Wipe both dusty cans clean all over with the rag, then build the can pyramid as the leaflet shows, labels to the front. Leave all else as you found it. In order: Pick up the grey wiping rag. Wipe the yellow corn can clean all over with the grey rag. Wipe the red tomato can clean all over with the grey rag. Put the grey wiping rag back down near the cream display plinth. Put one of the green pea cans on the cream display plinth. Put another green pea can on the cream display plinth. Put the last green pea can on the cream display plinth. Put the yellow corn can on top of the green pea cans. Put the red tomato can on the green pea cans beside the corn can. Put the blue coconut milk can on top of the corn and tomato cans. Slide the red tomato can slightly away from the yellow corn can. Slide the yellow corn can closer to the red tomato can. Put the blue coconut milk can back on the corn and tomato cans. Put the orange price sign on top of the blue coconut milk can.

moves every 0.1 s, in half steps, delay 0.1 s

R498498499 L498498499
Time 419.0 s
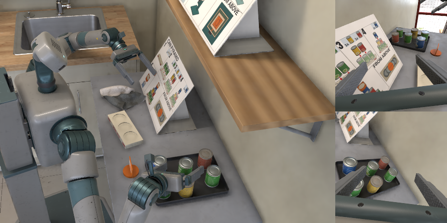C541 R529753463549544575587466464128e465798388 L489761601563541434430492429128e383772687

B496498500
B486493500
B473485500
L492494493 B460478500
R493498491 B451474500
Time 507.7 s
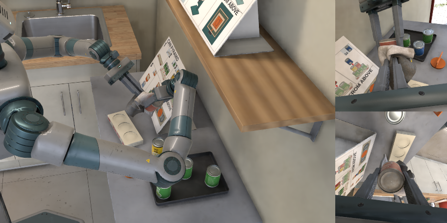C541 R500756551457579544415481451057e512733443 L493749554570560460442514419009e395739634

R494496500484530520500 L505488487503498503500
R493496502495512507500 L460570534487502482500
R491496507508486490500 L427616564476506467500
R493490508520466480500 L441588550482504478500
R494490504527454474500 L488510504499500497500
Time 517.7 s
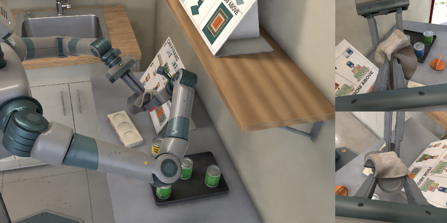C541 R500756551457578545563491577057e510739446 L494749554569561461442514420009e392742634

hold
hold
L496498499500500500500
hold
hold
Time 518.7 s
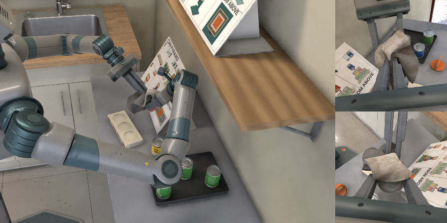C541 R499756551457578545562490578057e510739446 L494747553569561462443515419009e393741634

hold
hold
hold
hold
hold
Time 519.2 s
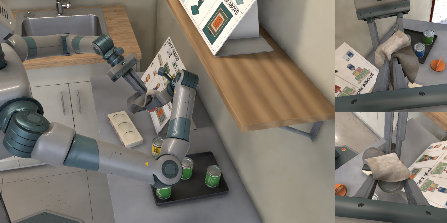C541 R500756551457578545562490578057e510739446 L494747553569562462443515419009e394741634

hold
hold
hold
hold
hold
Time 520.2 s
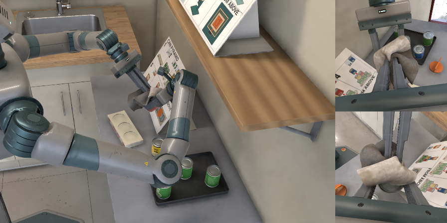C541 R499756551456578545562490578057e510739446 L499740549564569467442514420009e408731630

R496496499503496499500 L555526472
L561550474
R497496501503496497500 L557550474
R498496499 L524524488
R498494499503496497500 L487492506
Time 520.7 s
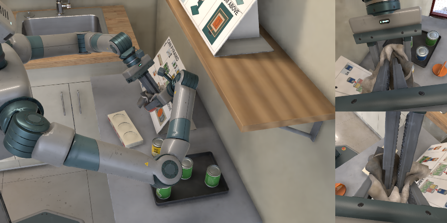C541 R500756551456578545560488579057e510739446 L509746544560574470442514420009e418731623

R494492500503496497500 L461468519
L450460526
R498496499501496498500 L473480515
R501498498503496499500 L506508496
R501498498503496499500 L536534477
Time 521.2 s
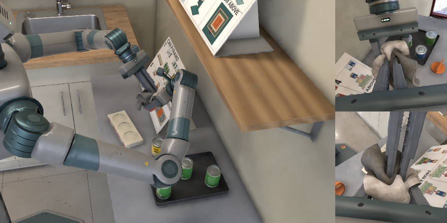C541 R499756551456578545558486581057e510739446 L504742547561573470442515420009e415729626

R501496498503496497500 L547542471
R499496497503496497500 L521520484500500500500
R496494499503496497500 L485486505
R494492500503496497500 L453454519
R494494500501496496500 L433440524499500497500
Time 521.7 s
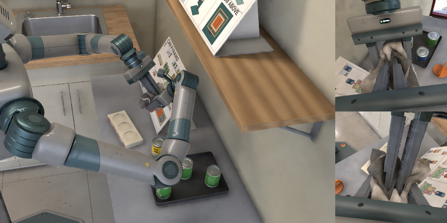C541 R499756551456578545555484582057e510739446 L507744545561573470442514420009e417731624

R496496499501496498500 L437458526495502492500
R499498497503496499500 L450494526489504485500
R498498499503494497500 L458536531484504479500
R498498499504492495500 L457568541483504477500
R497496501507488492500 L441596555478504473500e314602542
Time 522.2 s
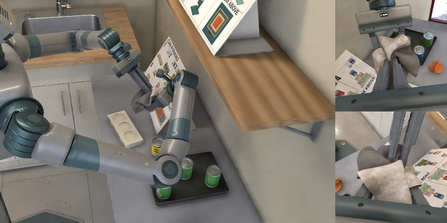C541 R499756551456578545552481583057e510739446 L497743551567565464442514420009e401737632

R496492500510484491500 L435606559479504471500
R496492500512480490500 L469550527490502486500
R496494500513478488500 L513472481506498507500
R499496497513476488500 L554404441519496524500
R502498494515476488500 L568386427522496532500
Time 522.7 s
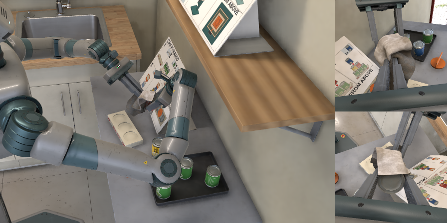C541 R499756552457579544540472587057e510739446 L493749555570559460443514419009e390743634

R500498496515476488500 L534444461513498516500
R494496500515476489500 L486522510498500495500
R490494503514476486500 L442592553484504475500e333590536
R490492505512476485500 L427612571478504468500
R492492504512476485500 L463554535489502483500
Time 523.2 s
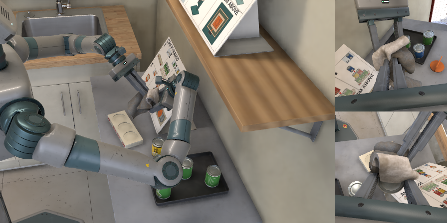C541 R499756551457578545523461589057e509740446 L492751555571558460442514420009e387745635

R496494499514476486500 L515474482504498506500
R500496496518472485500 L557404438518496526500
R503498493521468484500 L568386425522494532500
R500498496515474488500 L531446462512498515500
R493496502509484493500 L482528513495502492500e446530512
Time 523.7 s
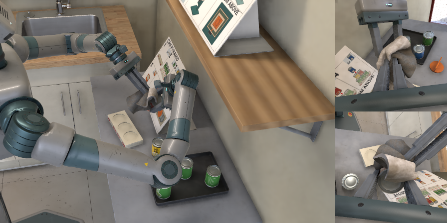C541 R500756551456578545502451587057e509740446 L498741549565567465442514420009e405735631

Re497506509 L444590554482504474500e331592535
L426612573478504468500
L406576580488502481500
L380514586502500501500
L385472572510498512500
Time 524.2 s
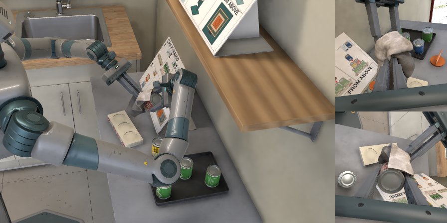C541 R499756552456578545498450586057e509740447 L484756562573554458443514419009e371746639

L416466548
L456480520
L485492507502500505500
R499498497 L496496500
hold
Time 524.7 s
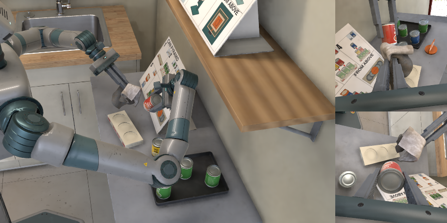C541 R499756551456578545499450586057e509740447 L474752569569561461442514419009e364738644

hold
hold
hold
hold
L499498497
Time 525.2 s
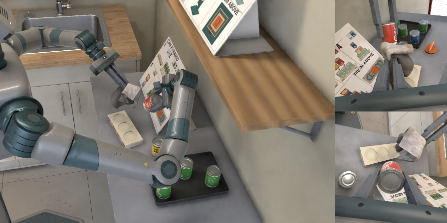C541 R499756551456578545499450586057e509741447 L474752569569561461442514419009e364738644

hold
hold
hold
hold
hold
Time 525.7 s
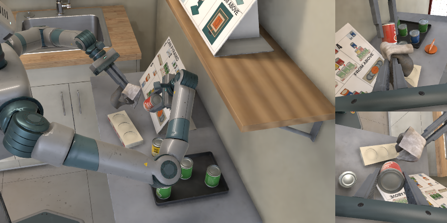C541 R499756551456578545499450586057e509741447 L474752569569561461442514419009e364738644

hold
hold
hold
hold
hold
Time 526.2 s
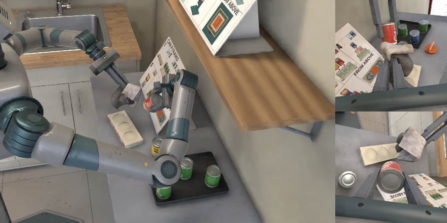C541 R499756551456578545499450586057e509741447 L474752569569561461442514419009e364738644

hold
hold
hold
hold
hold
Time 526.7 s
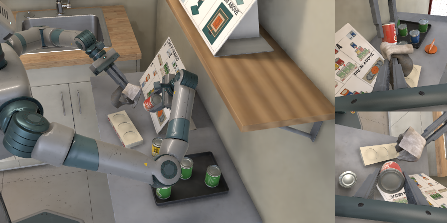C541 R499756551456578545499450586057e509741447 L474752569569561461442514419009e364738644

hold
hold
hold
hold
hold
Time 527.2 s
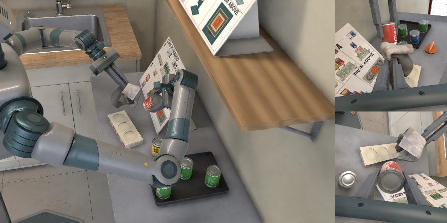C541 R499756551456578545499450586057e509741447 L474752569569561461442514419009e364738644

hold
hold
hold
hold
R542514473481518499500 L472484513
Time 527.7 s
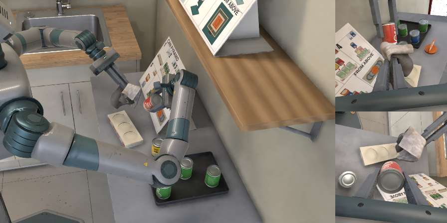C541 R499756551456578545499450586057e509741447 L474752569569561461442514419009e364738644

R586532447462538499500 L452474525
R622546424446556497500 L450472526
R637552414443566494500
R642552412441572491500
R644554411445574488500
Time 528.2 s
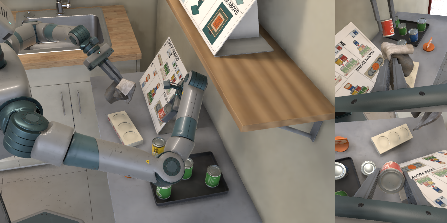C541 R520764539470590531529477593057e512733443 L467748572569561461442514419009e356733646

R644552411448576485500e515450493
R642552410450576479500e515448495
R641554409455576477500
R632564415460574475500
R607584431470560478500
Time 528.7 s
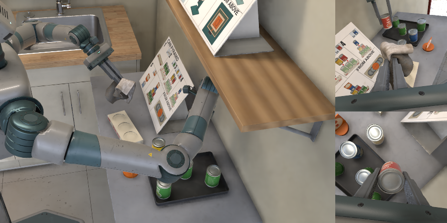C541 R547775523491599509570500571057e515725442 L467748572569561461442514419009e355733646

R578606450479542482500
R545612472488524487500
R520604486
R504586495
R498566499
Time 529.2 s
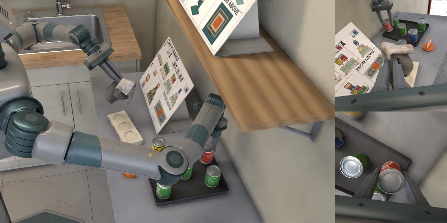C541 R557795516500600500583500556057e513731443 L467748572569561461442514419009e355733646

R498544499
R499526497
R498514499
R496506499500500500514
R496500499500500500513
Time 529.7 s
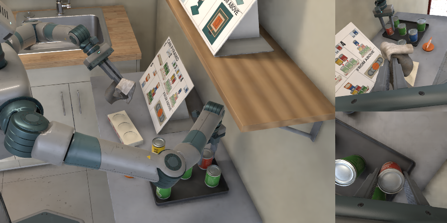C541 R557802517501600500583499556066e512733444 L467748572569561461442514419009e355733646

hold
hold
R499498497500506500500
R499498497500544500500
R499496497500586500500
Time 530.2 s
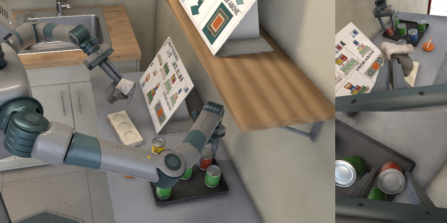C541 R557802516501600500585499552070e512734444 L467748572569561461442514419009e355733646

R496496499500620500500
R498496499502638501500e491524512
R498496499502644501500
R499498497500646500500
R499498497501646498500
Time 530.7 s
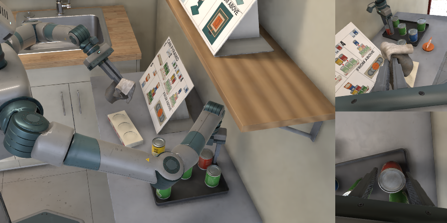C541 R557801516500600500595500468070e510737445 L467748572569561461442514419009e356733646

R499498497500638500500
R499500497501602498500
R498498499500560500500
hold
hold
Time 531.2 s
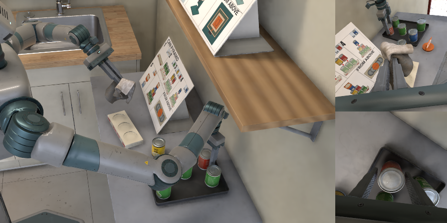C541 R557802516500600500557500418070e509740446 L467748572569561461442514419009e356733646

hold
hold
hold
hold
R499498497500500500460
R499498497500500500460
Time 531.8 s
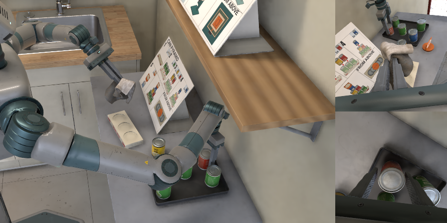C541 R557802517500600500556500417065e509740446 L467748572569561461442514419009e356733646

R499498497500500500460
R498498499500500500490
R498492499500500500490
R498462499500500500490
R496422499e509474503
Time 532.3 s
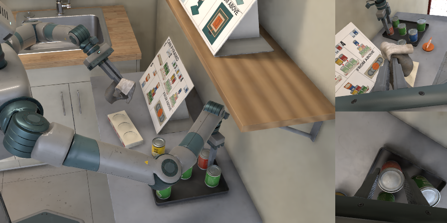C541 R557801516500600500556500417057e509740446 L467748572569561461442514419009e356733646

R490380503504508501500e519452501
R475358510507518505500e528424493
R442366530511546515500e530412488
R408386551516576525500e521436489
R376412569519600539500e508478496 Le504494501
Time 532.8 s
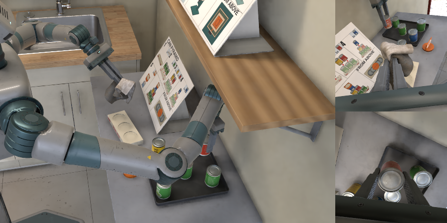C541 R551778521496600506540507408057e514728443 L467748572569561461442514419009e355733646

R359428580519614547500
R351434583515618557500
R348438586509618563500
R346438586504616570500
R348438586498614574500
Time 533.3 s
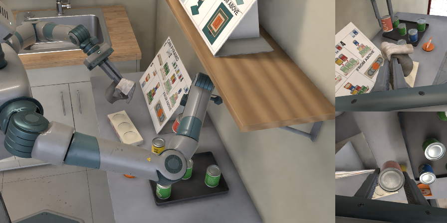C541 R524765537474593527461516409057e512733444 L467748572569561461442514419009e355732646

R349438585494610579500
R359442580490600577500
R395454557493572559500
R439472533495540537500
hold
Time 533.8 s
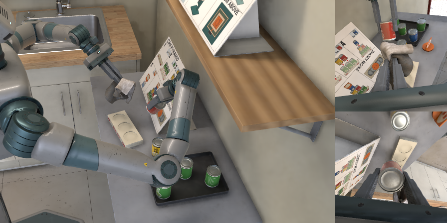C541 R500756550458579544416485448057e509741448 L467748572569561461442514419009e355732646

R490494503
hold
hold
R496496499503498499500 L525510479499500497500
R496496499505496498500 L554524463496502494500
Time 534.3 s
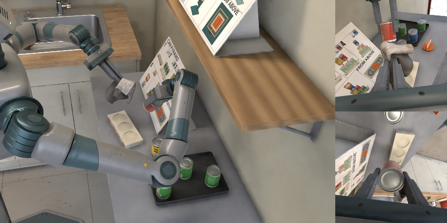C541 R499755551457578545416482449057e508742448 L468748572569561461442514419009e356733646

L580536445493502491500
L591542440493502489500
L591542438493500489500
L584532442493500489500
L573498442501500498500
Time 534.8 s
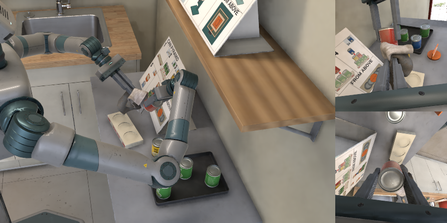C541 R499755551457578545416484448057e508742448 L484756562572555458442514420009e372747638

R496496499499502502500 L564458443507498509500
R499496497492514510500 L567410435517496523500e690426466
R496496499485528518500 L571378424522494532500e727376452
R496494500483534523500 L548412445517496523500
R493496502484530520500 L505488487503498503500
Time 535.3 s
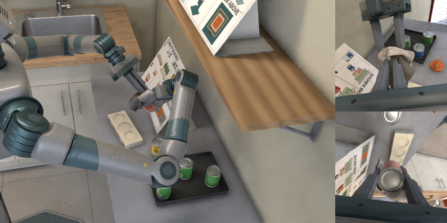C541 R500755550456578545413475458057e508742447 L497742550566566464442514420009e403735631

R492496504495512507500 L460568532487502482500
R488496508508486490500 L427616563476506467500
R491488507518466479500 L441588549483504477500
R494490504527454474500 L490510503499500497500
R496492499526454476500 L540432455515496518500
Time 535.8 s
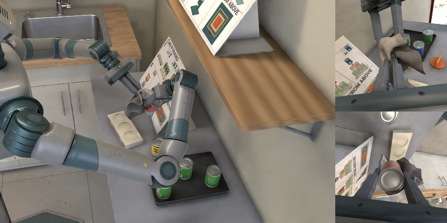C541 R499755551458579545415481451057e508742448 L490754557572555458442514419009e381748635

R500496494524462481500 L570386426524494532500e715380456
R500496496520468486500 L551420444517496523500
R494494500518472487500 L503492491503500503500
R488492504514474486500e496506511 L455570541487502482500
R487492506514476486500 L423616574478506468500
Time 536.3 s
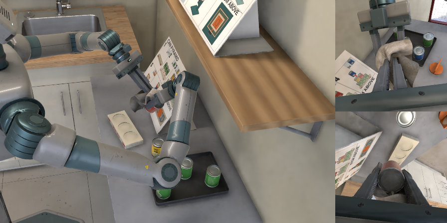C541 R500756550456578545427498432057e508742448 L497744550567565463442514420009e400738632

R489490507514476486500 L443584556485504477500
R493492502514476486500 L493510506499500497500
R497494497512480490500 L529458468510498512500
L536452462
hold
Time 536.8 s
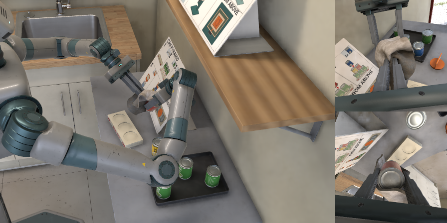C541 R500755550457579545437510423057e508742448 L494749554569560460442514420009e391743634

hold
hold
hold
R493496502
hold
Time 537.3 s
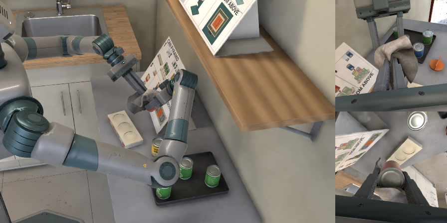C541 R499755551457578545438510423057e508743448 L494747553568562461442514420009e394742633

hold
hold
hold
hold
hold
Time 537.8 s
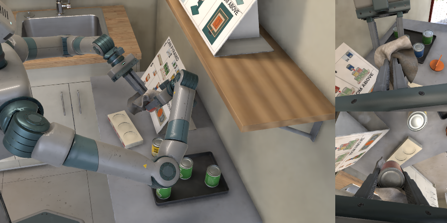C541 R500755551457578545438510423057e508743448 L494747553568562461442514420009e394742633

hold
hold
hold
hold
hold
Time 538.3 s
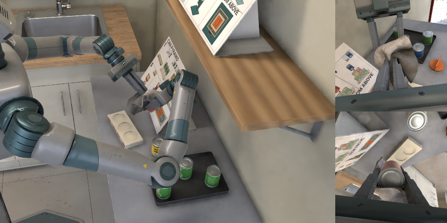C541 R500755551457578545438510423057e508743448 L494747553568562461442514420009e394742633

hold
hold
hold
hold
L513474483506498507500
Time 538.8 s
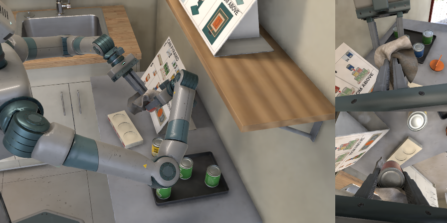C541 R500755551457578545438510423057e508743448 L494747553568562461442514420009e394742633

L526448469510496514500
L534436461516496521500
R496496499502498501500 L536448462517496523500
L544488467515496518500
R496496500501498498500 L555528473
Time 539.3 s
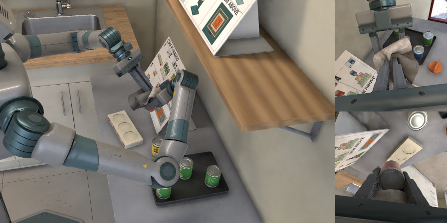C541 R499755551456578545438510422057e508743448 L500739547562572468442514420009e412730627

R496496500501498498500 L560550476
R496496500503496499500 L555552478
R496494499503496499500 L523524489
R496494499 L487494506
R494490500503498497500 L461470519
